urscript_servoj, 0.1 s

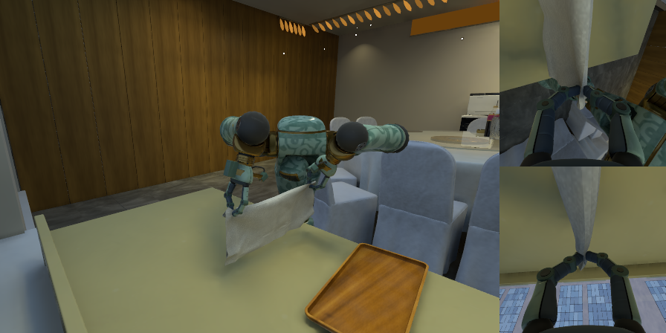R joints 117 19 -106 39 91 -89 -24, 600 -216 942, 22 -24 -95, 74 67 0, 0, tips 0 -4 94, 0 7 95. L joints 111 17 -92 68 -42 92 -84, 424 -28 943, -46 -42 -79, -58 -53 62, 0, tips 0 4 94, 0 -6 94. Torso joints 234. Camera 1083 -163 1152, -97 -4 -24, -3 100 -1
servoj([2.0406, 0.3262, -1.8494, 0.6776, 1.5853, -1.5503, -0.4249]) # right
rq_move(255) # right
set_thumb([0.000, -0.004, 0.094]) # right
set_index([0.000, 0.007, 0.095]) # right
servoj([1.9410, 0.2985, -1.6019, 1.1886, -0.7360, 1.6067, -1.4660]) # left
rq_move(255) # left
set_thumb([0.000, 0.004, 0.094]) # left
set_index([0.000, -0.006, 0.094]) # left
set_torso([0.234])

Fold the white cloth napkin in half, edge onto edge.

rq_move(254) # right
set_thumb([0.000, 0.027, 0.062]) # right
set_index([0.000, -0.030, 0.043]) # right
servoj([1.9420, 0.2982, -1.6027, 1.1890, -0.7377, 1.6063, -1.4655]) # left
set_thumb([0.000, -0.026, 0.062]) # left
set_index([0.000, 0.030, 0.046]) # left
